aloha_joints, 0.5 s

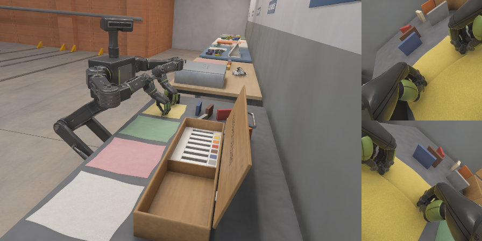R joints 87 47 -85 136 54 -79 77, 395 -85 814, 0 8 -100, 96 27 2, 0, tips 15 52 118, 21 56 124, 4 60 124, -12 55 120, -28 57 110. L joints 93 38 -91 137 53 -88 98, 381 69 813, 1 -9 -100, -100 7 -2, 0, tips 15 -52 119, 22 -56 125, 4 -55 123, -12 -56 121, -28 -56 109. Torso joints 242. Base. Camera 898 -1363 1357, -27 88 -39, 95 32 7
[1.620, 0.668, -1.597, 2.396, 0.933, -1.536, 1.705, 0.00, 0.015, -0.052, 0.119, 0.022, -0.056, 0.125, 0.004, -0.055, 0.123, -0.012, -0.056, 0.121, -0.028, -0.056, 0.109, 1.511, 0.812, -1.482, 2.366, 0.949, -1.380, 1.349, 0.00, 0.015, 0.052, 0.118, 0.021, 0.056, 0.124, 0.004, 0.060, 0.124, -0.012, 0.055, 0.120, -0.028, 0.057, 0.110, 0.242, 0.000, 0.000, 0.000]

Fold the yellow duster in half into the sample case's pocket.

[1.621, 0.667, -1.596, 2.397, 0.935, -1.538, 1.706, 0.00, 0.015, -0.044, 0.125, 0.021, -0.059, 0.125, 0.004, -0.052, 0.125, -0.012, -0.051, 0.122, -0.028, -0.049, 0.109, 1.512, 0.813, -1.481, 2.367, 0.952, -1.382, 1.348, 0.00, 0.019, 0.067, 0.110, 0.020, 0.042, 0.118, 0.005, 0.053, 0.121, -0.012, 0.053, 0.120, -0.027, 0.056, 0.110, 0.241, 0.000, 0.000, 0.000]
